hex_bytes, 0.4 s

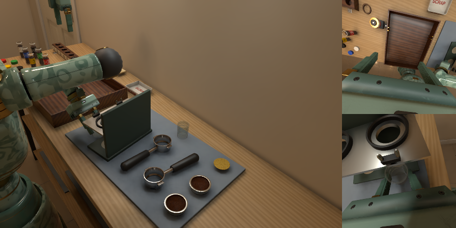R -261 632 814, 55 72 -43, -63 1 -78, 44. L -452 357 1183, -1 100 0, 65 1 -76, 110. Base. Camera 694, 2 56 83, 100 -4 0

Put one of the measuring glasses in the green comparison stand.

8BE7EC920800800800B33800800800800800800000800800800
